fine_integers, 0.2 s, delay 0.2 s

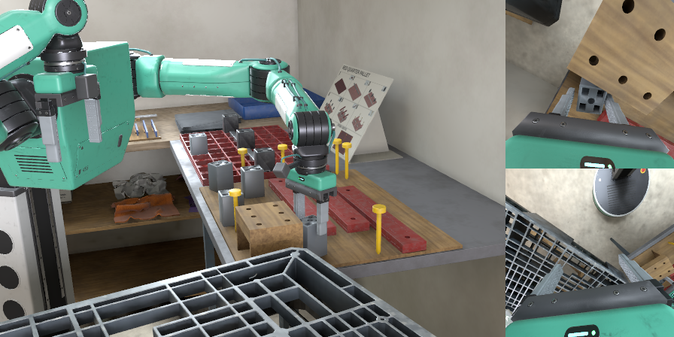R 327 -386 337, 0 0 -100, 0 100 0, 110. L 642 -41 81, -1 0 -100, -79 61 1, 59. Base. Camera 888 -1210 576, -29 91 -29, 96 29 -4
32722,-38645,33677,-11,-31395,-2,11000,64182,-4115,8061,13885,-28112,-111,5858,0,0,0

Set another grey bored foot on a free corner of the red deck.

32693,-38650,33673,-11,-31405,14,11000,64154,-4127,7321,13947,-28081,-114,5858,2,-1,2
